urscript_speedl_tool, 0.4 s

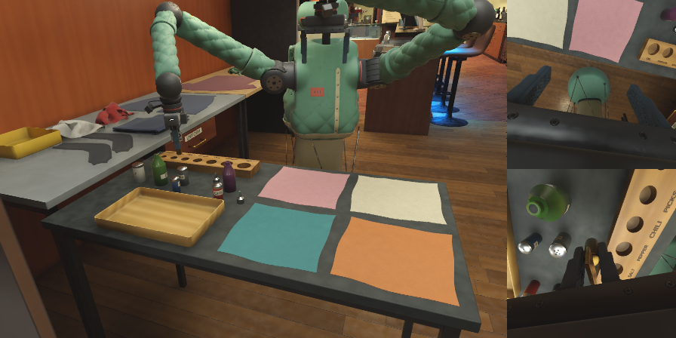R -292 400 1145, 0 100 -1, -8 1 100, 20. L 207 122 1061, 0 100 0, -93 0 37, 110. Base. Camera 525, -2 41 91, 100 5 0

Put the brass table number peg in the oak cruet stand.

speedl(in_tool([0.094, 0.136, 0.003, 0.00, 0.00, 0.47]), a=5) # right
rq_move(221) # right
speedl(in_tool([0.000, 0.001, 0.000, 0.00, 0.00, 0.00]), a=5) # left
rq_move(0) # left
set_base([0.000, 0.000, 0.000])
